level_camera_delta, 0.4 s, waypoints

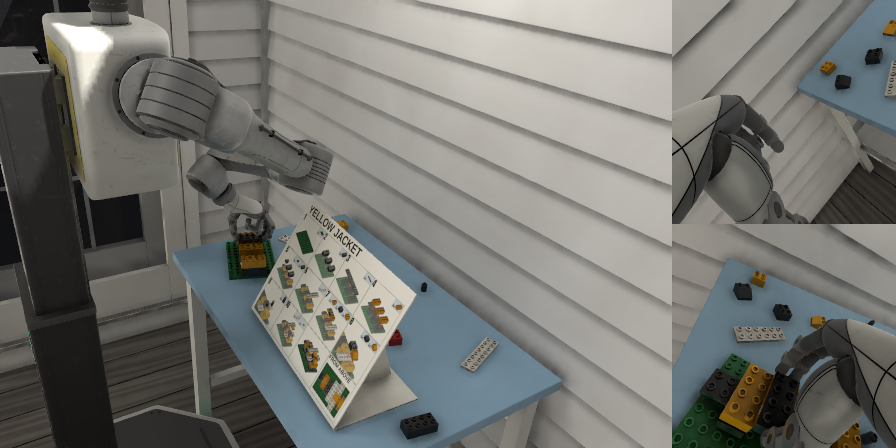R -194 766 1389, -2 99 12, 98 -1 20, 57, tips 13 15 134, 27 88 136, 7 89 135, -11 47 60. L -269 671 1673, 0 100 0, -98 0 -21, 49, tips 11 -6 134, 16 -95 135, 7 -47 80, -11 -44 71. Base. Camera 1572, 3 46 89, 100 -6 0

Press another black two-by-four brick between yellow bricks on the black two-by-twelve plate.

R500507498506500501485t502539489i497479497m499480495r500499500 L500500500500500500501t500500500m500500500r499500499 B500500500
